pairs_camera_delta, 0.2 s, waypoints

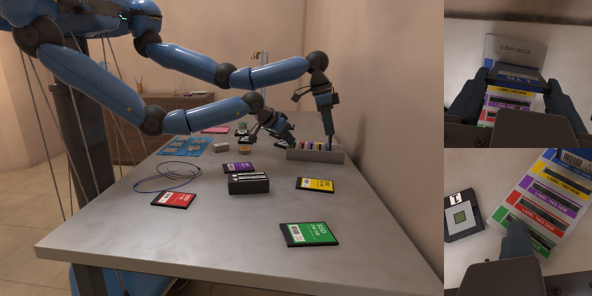R 250 -29 950, 68 52 52, 44 27 -85, 0. L 368 -68 891, 28 93 23, -32 31 -90, 69. Base. Camera 349, -3 -95 -32

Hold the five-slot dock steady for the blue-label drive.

R: position x=+0 y=+6 z=+2 rotation rx=+0.2 ry=+0.3 rz=+0.7 | L: position x=+1 y=+25 z=+8 rotation rx=-0.1 ry=-0.2 rz=+0.1 grip=-9 | base forward=+0 left=+0 turn_left=+0.0
